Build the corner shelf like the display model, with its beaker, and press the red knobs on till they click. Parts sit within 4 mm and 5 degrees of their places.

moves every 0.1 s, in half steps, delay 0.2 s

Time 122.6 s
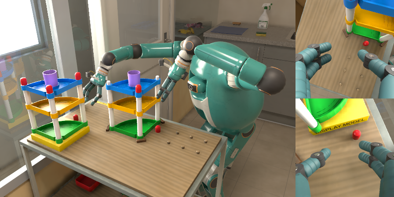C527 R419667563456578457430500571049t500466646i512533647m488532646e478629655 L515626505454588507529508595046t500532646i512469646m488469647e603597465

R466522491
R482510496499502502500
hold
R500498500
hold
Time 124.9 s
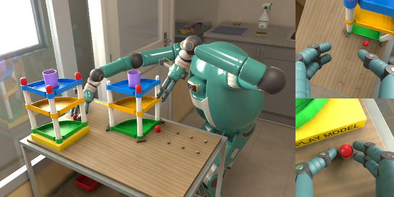C527 R406683558454578457431500573024t500479645i512520647m488520647e479638642 L515626505454588507529508595046t500532646i512469646m488469647e603597465

Rt500499500i500495500m500494500
Rt500506498i500495498m500495498
Rt500521491i500486494m500485494
Rt500534481i500477488m500477488
R500496500t500535479i500475487m500474486
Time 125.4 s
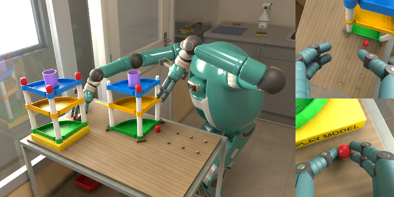C527 R405683558454578457431500573018t500480645i512515646m488516647e479638642 L515626505454588507529508595046t500532646i512469646m488469647e603597465

R500484500t500534480i500474487m500472486
R503468499e496478502
R511444497502492501500t500532481m500471485e495466509
R525424494503484499500e494462513
R541414490503478499500e495460516
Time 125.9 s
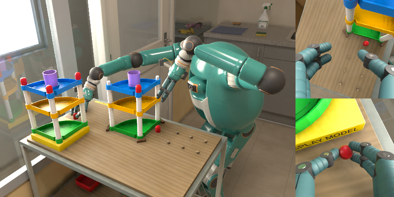C527 R406678558454578456431500572014t500484644i512515646m488516646e478633643 L515626505454588507529508595046t500532646i512469646m488469647e603596465

R555410487504476500500e497458517
R562408484503474502500e498458515
R564414483504474500500e501460510
R564410483503474499500e502458504
R567414482503474499500e503458499
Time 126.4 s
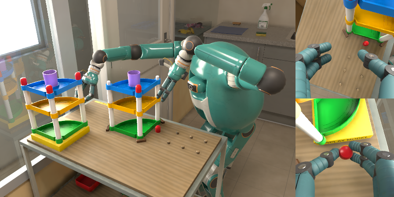C527 R419654554464579450417497556014t500484644i512515646m488516646e478622647 L515626505454588507529508595046t500532646i512469646m488469647e603597465

R567418482504474500500
R567414482503474502500
R567412482503474502500
R564416483503474502500
R563422482502476501500
